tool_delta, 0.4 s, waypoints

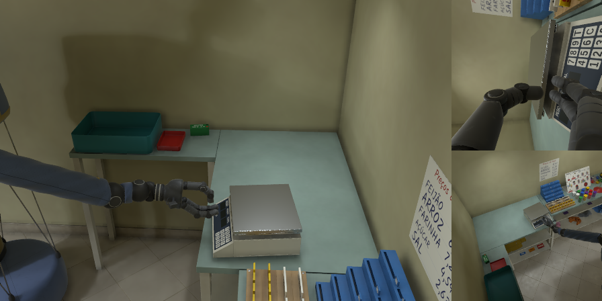R -48 876 1225, 99 13 4, -13 99 0, 18, tips 0 16 156, 15 56 178, -15 56 178. Base. Camera 1048, 0 49 87, 100 1 0

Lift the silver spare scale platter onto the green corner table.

R499513543503500500498t500502493i500501500m500501500 B500500500
